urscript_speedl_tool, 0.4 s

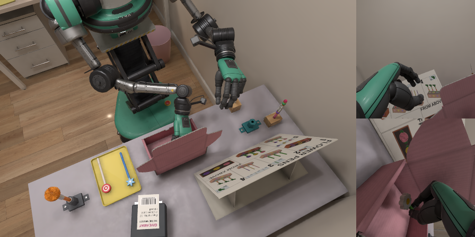R -41 879 347, -46 83 -33, 40 -14 -91, 0, tips 15 35 125, 16 52 126, 6 45 63, -10 43 56, -22 41 51. L 111 622 385, -17 73 -66, -33 58 74, 26, tips 15 -26 125, 24 -68 125, 6 -67 125, -10 -40 66, -21 -39 60. Camera 950, -4 88 47, 100 4 0

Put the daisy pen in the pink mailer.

speedl(in_tool([0.012, 0.000, 0.017, 0.00, 0.00, 0.00]), a=5) # right
rq_move(255) # right
set_thumb([0.000, -0.012, 0.005]) # right
set_index([-0.003, 0.016, 0.006]) # right
set_middle([0.000, -0.003, 0.006]) # right
set_ring([0.000, -0.003, 0.002]) # right
set_little([0.000, 0.000, 0.000]) # right
speedl(in_tool([0.000, 0.000, 0.000, 0.00, 0.00, 0.00]), a=5) # left
rq_move(187) # left
set_thumb([0.000, 0.000, 0.000]) # left
set_index([0.000, 0.000, 0.000]) # left
set_middle([0.000, 0.000, 0.000]) # left
set_ring([0.000, 0.000, 0.000]) # left
set_little([0.000, 0.000, 0.000]) # left
